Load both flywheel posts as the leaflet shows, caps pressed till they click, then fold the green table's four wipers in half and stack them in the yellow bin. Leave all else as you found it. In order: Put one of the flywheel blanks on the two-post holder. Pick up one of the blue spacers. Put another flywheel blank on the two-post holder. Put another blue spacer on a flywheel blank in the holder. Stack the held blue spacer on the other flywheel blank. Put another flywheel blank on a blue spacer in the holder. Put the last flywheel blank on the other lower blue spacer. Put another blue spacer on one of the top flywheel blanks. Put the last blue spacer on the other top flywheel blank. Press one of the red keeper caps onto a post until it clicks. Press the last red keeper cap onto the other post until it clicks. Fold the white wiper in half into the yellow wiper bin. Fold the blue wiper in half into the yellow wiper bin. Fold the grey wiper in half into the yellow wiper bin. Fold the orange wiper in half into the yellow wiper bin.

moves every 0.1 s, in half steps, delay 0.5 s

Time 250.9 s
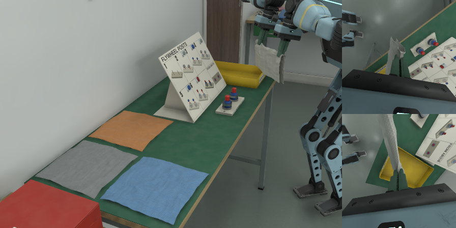C527 R603624681476597494407475475002e605575759 L616624635477597494406476475002e652583566

B488468516
B488469516
B488469516
B488470516
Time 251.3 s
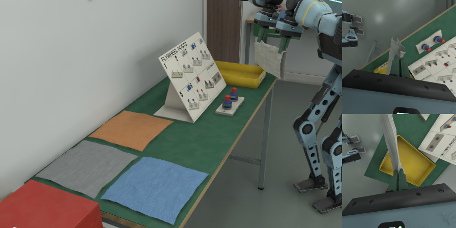C527 R605624691476597493408475469002e602575770 L620624646477597492408476469002e660583579

B489471515
B490472514
B490473513
B490474513
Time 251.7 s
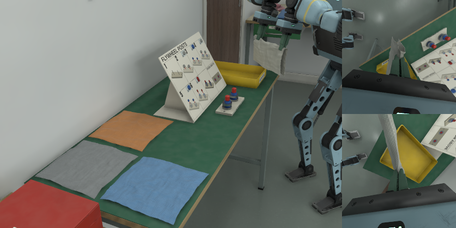C527 R606624701477597491410475465002e599575779 L623624657478597491410476465002e666583592

B490475513
B490476512
B491478512
B492479511
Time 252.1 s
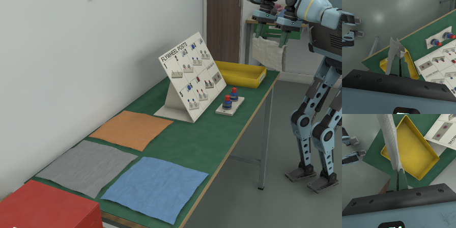C527 R606624710477597490412475460002e596575788 L626624666478597490411476460002e672583604

B492479511
B492480510
B493482509
B493483509
